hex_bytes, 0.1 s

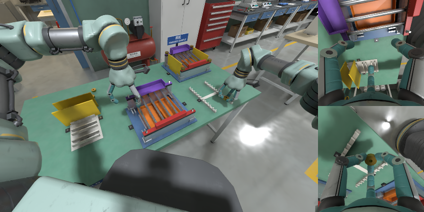R 382 467 475, 0 100 0, -78 0 -63, 22, tips 0 -20 146, 17 9 145, -17 9 145. L -130 352 357, 1 100 0, 76 -1 -65, 93, tips 0 60 147, 44 -26 146, -45 -26 146. Base. Camera 1334, 0 75 66, 100 0 0

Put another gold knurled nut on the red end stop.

800800800800800800F3480080080080080080080080080081F6827FF7FA8036A67B58007D67FF7E58167FF8198167FF800800800
